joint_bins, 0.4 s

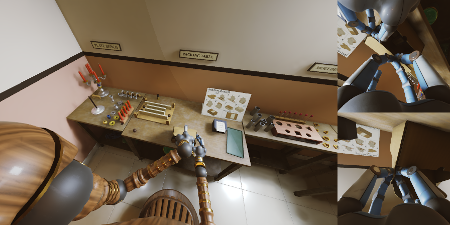R joints 14 -19 -20 92 -21 17 -42, 631 -91 896, 98 20 0, -16 81 56, 1, tips 0 -10 177, 11 2 177, -1 11 177, -11 -2 178. L joints -96 -12 49 119 -26 -82 50, 575 8 955, 70 4 -71, -71 -5 -70, 68, tips 0 16 177, 9 -1 177, 0 -72 179, -9 -1 177. Torso joints 513. Base. Camera 108 19 1755, 64 16 -75, 24 -97 0

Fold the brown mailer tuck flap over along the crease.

129 128 127 129 129 127 128 0 128 129 128 127 127 128 127 129 129 128 128 128 142 134 121 132 128 125 117 92 128 129 130 126 131 128 128 128 128 128 130 129 127 128 128 128
